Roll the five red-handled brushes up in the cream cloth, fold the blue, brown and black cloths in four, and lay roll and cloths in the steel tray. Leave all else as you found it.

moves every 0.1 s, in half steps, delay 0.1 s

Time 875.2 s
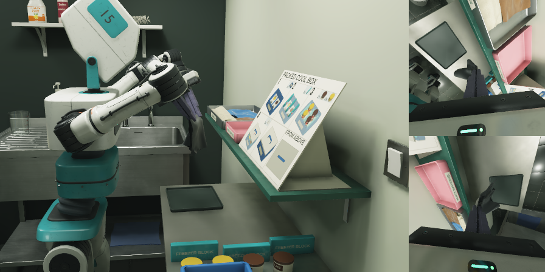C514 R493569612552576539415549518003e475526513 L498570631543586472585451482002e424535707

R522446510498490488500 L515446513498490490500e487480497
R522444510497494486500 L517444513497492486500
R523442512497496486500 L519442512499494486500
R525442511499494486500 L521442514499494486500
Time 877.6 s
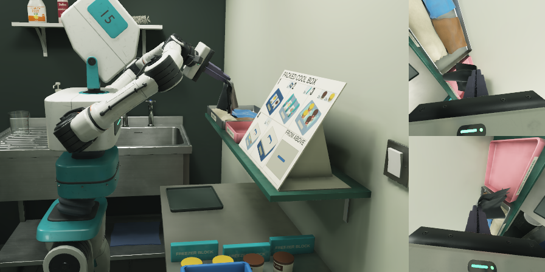C514 R525535624575547547447585501003e472521519 L526536644583552480553415499002e422533706

hold
hold
hold
hold
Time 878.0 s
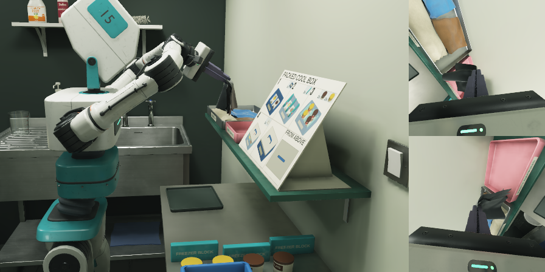C514 R525535624575547547447585501003e472521519 L526536644583552480553415499002e422533706

hold
hold
hold
hold
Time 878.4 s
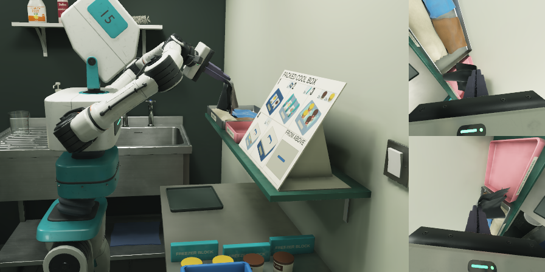C514 R525535624575547547447585501003e472521519 L526536644583552480553415499002e422533706

hold
hold
hold
hold
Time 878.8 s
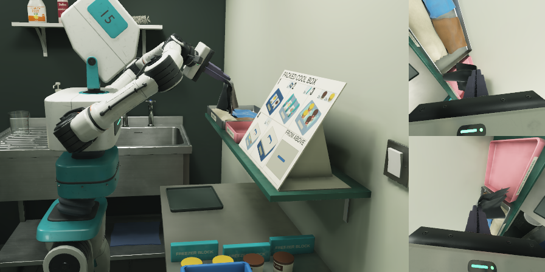C514 R525535624575547547447585501003e472521519 L526536644583552480553415499002e422533706

hold
hold
hold
hold
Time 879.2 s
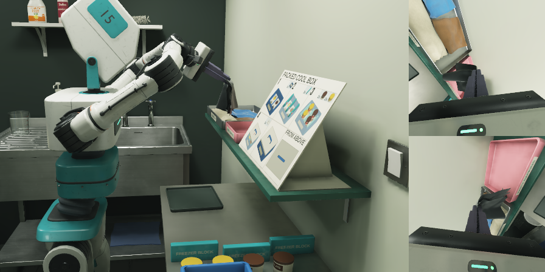C514 R525535624575547547447585501003e472521519 L526536644583552480553415499002e422533706

hold
hold
B506500508
B518500525
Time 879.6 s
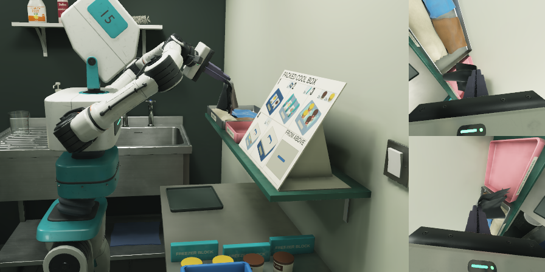C514 R525535624575547547447585501003e472521519 L526536644583552480553415499002e422533706

R502498502 L503498504 B531501543
R507502505 B539502553
L503502505 B540502554
B534502547
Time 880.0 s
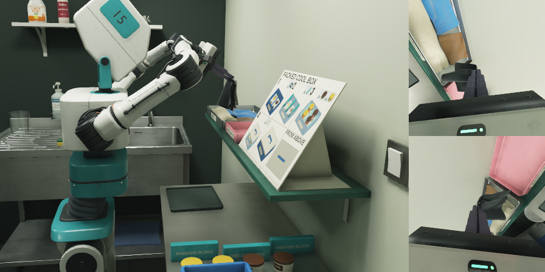C514 R530535640569547555447585495003e490520530 L529535661585552489553415505002e419533711

B522501531
hold
R496500493 L497500495
R496500493
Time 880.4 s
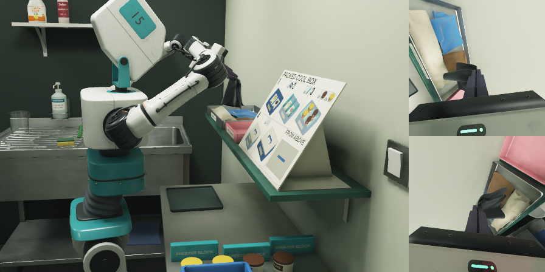C514 R534535656564547561448585489003e505520542 L531536676585552497552415510002e416533715

hold
hold
hold
hold
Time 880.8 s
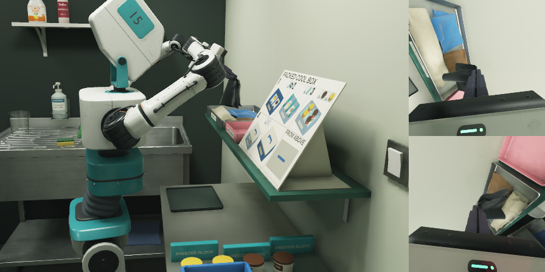C514 R533535655564547561448585490003e504521541 L531536675585552497552415510002e417533714

hold
L500500502
hold
L500500500
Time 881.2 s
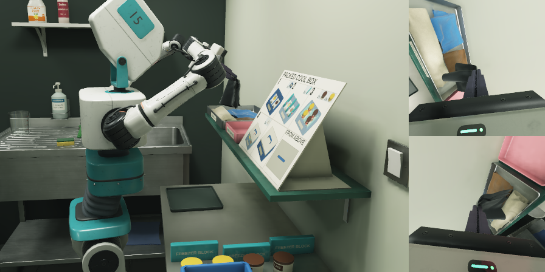C514 R533535655564547561448585490003e504521541 L531536675585552497552415510002e417533714

hold
hold
hold
R500500500
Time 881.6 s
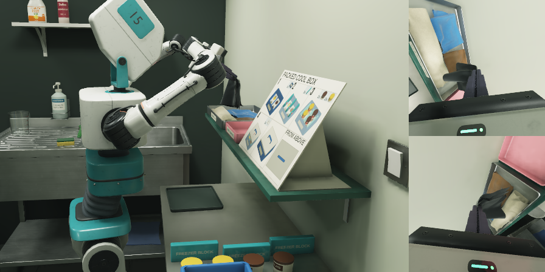C514 R533535655564546561448585490003e504521541 L531536675585552497552415510002e417533714

hold
hold
hold
hold
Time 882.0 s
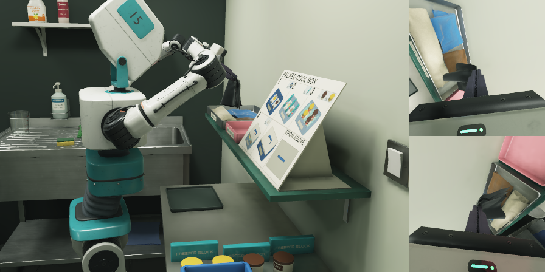C514 R533535655564546561448585490003e504521541 L531536675585552497552415510002e417533714

hold
hold
hold
hold
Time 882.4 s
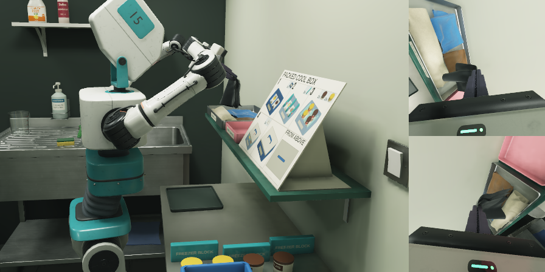C514 R533535655564546561448585490003e504521541 L531536675585552497552415510002e417533714

hold
hold
hold
hold
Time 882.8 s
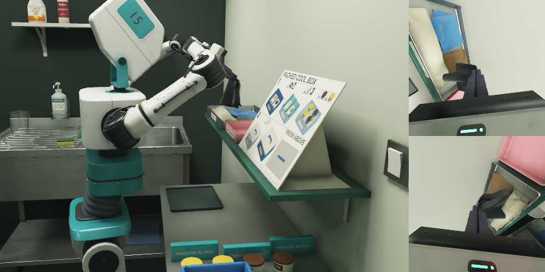C514 R533535655564546561448585490003e504521541 L531536675585552497552415510002e417533714

hold
hold
hold
R508510509500502502500 L508508509500502502500
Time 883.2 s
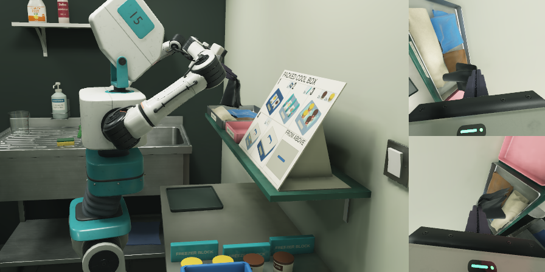C514 R533535655564546561448585490003e504521541 L531536675585552497552415510002e417533714

R516522517499504504500 L518522519499504504500
R521532522499504504500 L523534524499504504500
R521534520499504504500 L523536522498504502500
R515534513499504504500 L518536517499502504500
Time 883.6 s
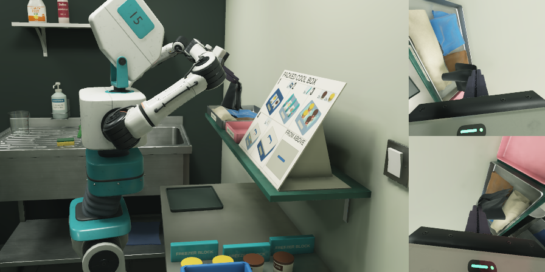C514 R536539658564548560446583491003e504522545 L534540678584554495554417509002e418535715

R512534510499502504500 L513534512499502504500
R511534506499502504500 L510532508499502504500
R509532504 L509530506499502504500
R507528503498502502500 L507528503
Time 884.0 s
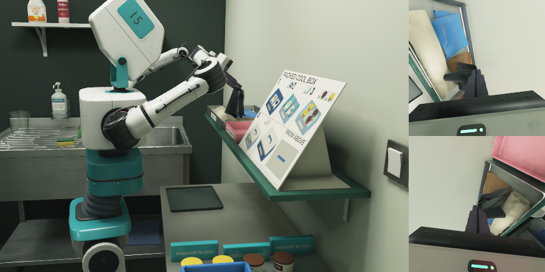C514 R540548661563551558442581491003e506526548 L537549681582557493558419509002e419538716

R504528501 L504526501500500502500
R504522499500500502500 L504524501
R504516499500500502500 L504518501498500502500
R502510500
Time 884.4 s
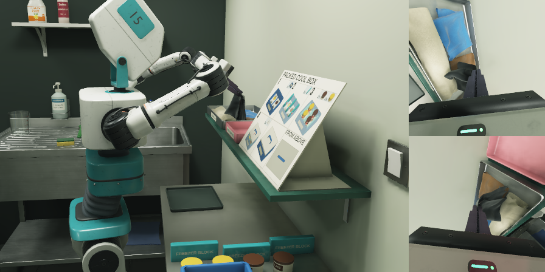C514 R541553661563552558441580492003e507529548 L539554681581558492559420508002e420540716

hold
hold
L500500500
hold
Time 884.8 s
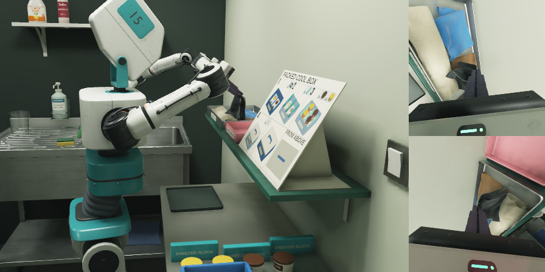C514 R541554661563553557441580492003e507529548 L539555681580559492559420509002e420540716

hold
R500498498
hold
hold
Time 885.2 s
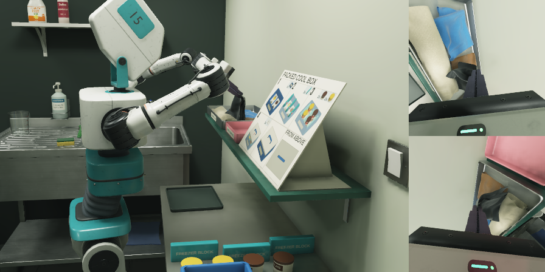C514 R541554661563553557441580492003e507529548 L539555681580559492559420509002e420540716

hold
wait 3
R502506500498500502500 L502506502500500502500
R506512501499500504500 L505512503501500504500
R509516502499500504500 L507516503499498504500
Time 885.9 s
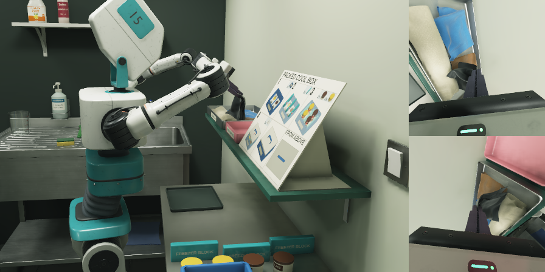C514 R541555661562554557440579491003e507529548 L539555681580560492560421508002e420540716

R511516502499500504500 L509516504499498506500
R515514503500500508500 L515512505500500508500
R521510502498500511500 L521510504498500511500e526484486
R527508502498500511500 L527510504498500511500
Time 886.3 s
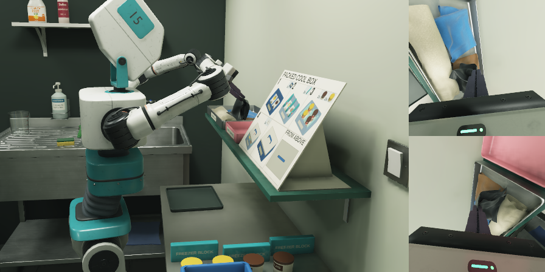C514 R544558662559557557436576491003e508531549 L542558682577564492564424509002e423539715

R531510504498500511500 L529508504500500510500
R536514505499500513500 L534514505499500513500
R540518504497502515500 L538518506499500515500
R540520504497502517500 L540522506499500516500
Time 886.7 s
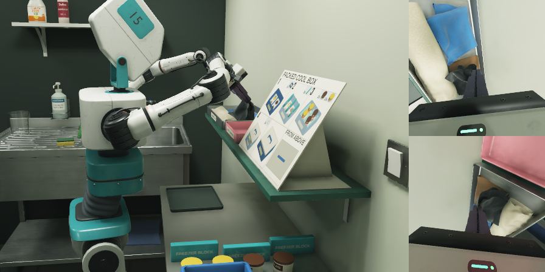C514 R552561663553564556428568490003e509535552 L550562683569572490572432510002e435536710

R537522502497502515500 L538522506499500515500
R533522503498502511500 L533522503498500511500
R529522502499502506500 L527522504499500506500
R523522503499500506500 L523520503499500506500
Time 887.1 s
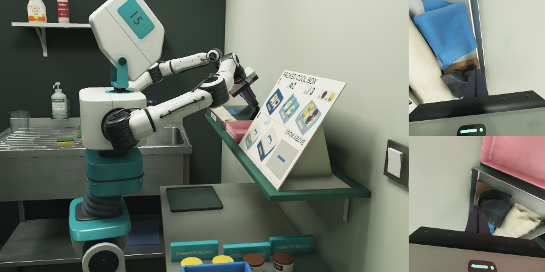C514 R559565664547569554422562489003e509538556 L557566684563577489578438510002e443536705

R521520502499500506500 L521520502499500506500
R518516500499502506500 L517518503499500506500
R513512501 L513514503
R506506501498500502500 L506506501500500502500
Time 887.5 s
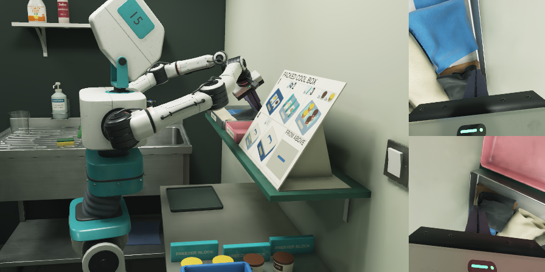C514 R563569664544572554419558490003e509541559 L561570684559580488581442511002e449537702

R502502500
L500500500
hold
hold
hold
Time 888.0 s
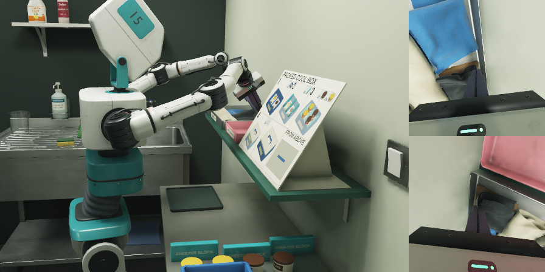C514 R563570664544572554419557489003e508541560 L562571685559580488581442510002e450537701

R506508499 L506506501500500502500
R515516501500500502500 L513516503
R519522502 L517522503498500502500
R517520503500500502500 L517520503498500502500
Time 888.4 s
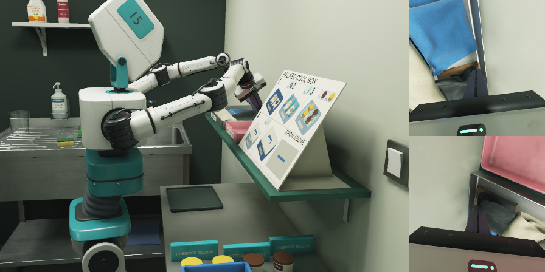C514 R565572664543572554418557489003e509542561 L563573685558581488582443510002e452538700

R512514499 L513514501500500502500
R508510498 L508508500
R506508501 L507508503
R504506501 L505508503
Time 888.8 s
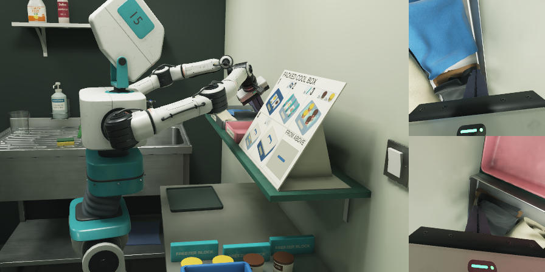C514 R568575665543572554418556489003e509544562 L566576685557581488582444510002e455539698

R504504501 L504506501
R504504499
L502500500
hold
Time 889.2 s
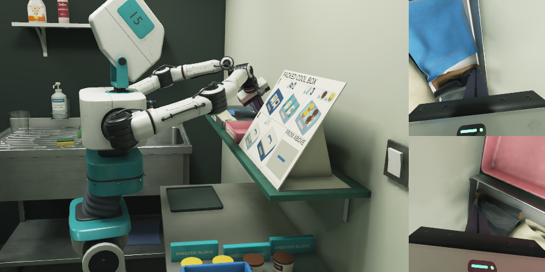C514 R568576665543573554418556489003e509545562 L567577685557581488582444510002e455540698

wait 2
R500500500500500502511 L500500500500500500512
hold
R500500500
hold
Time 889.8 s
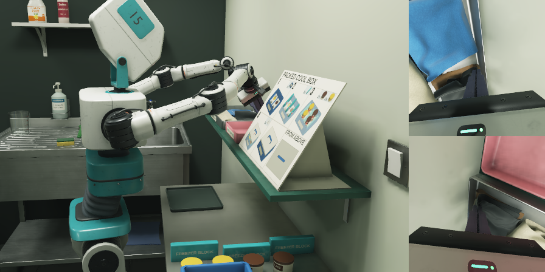C514 R568576665542573554418556489007e509545562 L567577685557581488582444510002e455540698

L500500500
hold
hold
R504498499 L502498500
R504496501 L504496501
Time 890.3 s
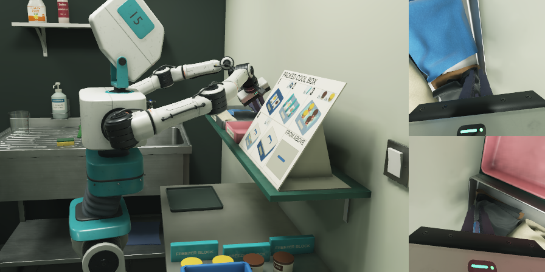C514 R569576665542573554418556489014e509545563 L567577685557581488582444510014e455540698

R504494501 L506494501
R502490500500500498500 L502490500
R498484498 L496484501500500498500
R492480500500500498500 L491478498501500496500
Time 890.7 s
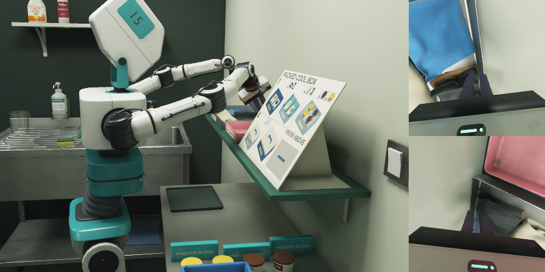C514 R569574665543573554418556489014e508545563 L568575685557581488582444510014e456540696

R485474499499500496500 L485474499
R483470497499500496503 L484470499500500498503
R481468498502502498500 L481468498500500498500
R477466497501500496500 L477466497501500496500
